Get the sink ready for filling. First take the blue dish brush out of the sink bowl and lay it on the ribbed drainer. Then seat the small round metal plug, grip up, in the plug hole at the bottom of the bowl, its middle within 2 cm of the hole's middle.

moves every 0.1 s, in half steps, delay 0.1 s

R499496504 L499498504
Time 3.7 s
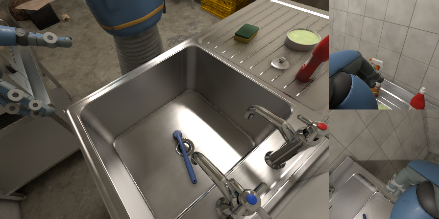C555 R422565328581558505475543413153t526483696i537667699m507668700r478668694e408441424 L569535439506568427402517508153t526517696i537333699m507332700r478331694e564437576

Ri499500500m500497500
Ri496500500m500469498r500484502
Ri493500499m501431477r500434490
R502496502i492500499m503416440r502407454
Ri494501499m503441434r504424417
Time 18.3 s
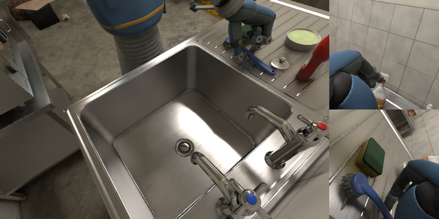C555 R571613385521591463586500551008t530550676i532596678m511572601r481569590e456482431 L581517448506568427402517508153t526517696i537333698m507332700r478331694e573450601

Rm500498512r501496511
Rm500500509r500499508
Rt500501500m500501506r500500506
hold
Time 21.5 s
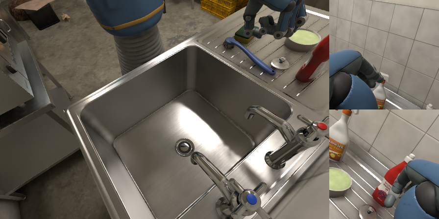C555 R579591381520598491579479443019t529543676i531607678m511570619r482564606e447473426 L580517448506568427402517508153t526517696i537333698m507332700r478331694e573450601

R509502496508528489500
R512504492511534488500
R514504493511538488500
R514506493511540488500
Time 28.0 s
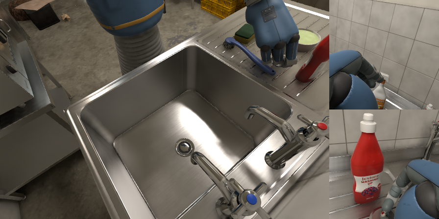C555 R593608372541591496494499400003t529553676i533593679m511572601r482568591e465509433 L581517448506568427402517508153t526517696i537333698m507332700r478331694e573450601

R404444433
R394464429e433444439
R390482430
R390504432
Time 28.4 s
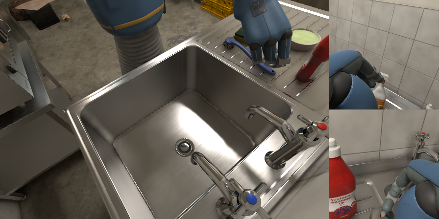C555 R578598360542591496494499400003t529553676i533593679m511572601r482568591e452492422 L580517448506568427402517508153t526517696i537333698m507332700r478331694e573450601

R391524436
R392546441502502502500
R397560446502506502500
R403574455501516504500
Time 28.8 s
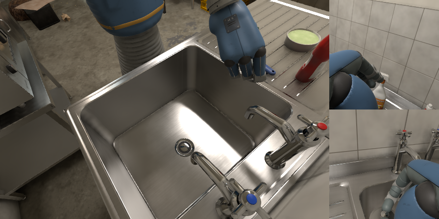C555 R558602349542591497494499400003t529553676i533593679m511572601r482568591e440485412 L580517448506568427402517508153t526517696i537333698m507332700r478331694e573450602

R410582461501526506500
R417588468500536508500t503508498i501492496r500501499
R421592469498540508500
R424596474499544506500
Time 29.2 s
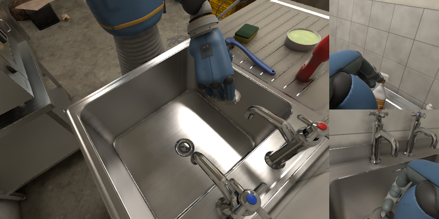C555 R542617340539592492481500402003t529553676i533593679m511572601r482569591e437490408 L580517448506568427402517508153t526517696i537333698m507332700r478331694e573450602

R424598472499544506500
R424600474499544504500
R424600472500544502500
R426600474498542498500
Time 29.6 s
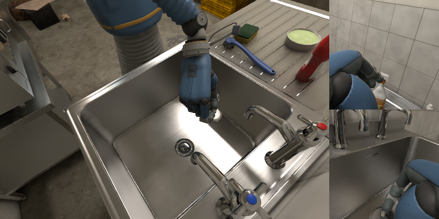C555 R528635334533593483455499411004t530552676i533593679m511572601r482569590e441504408 L581517448506568427402517507153t526517696i537333698m507332700r478331694e573450601

R428600473496542497500
R426600472496538497500
R428598473496534497500
R432588474496524497500
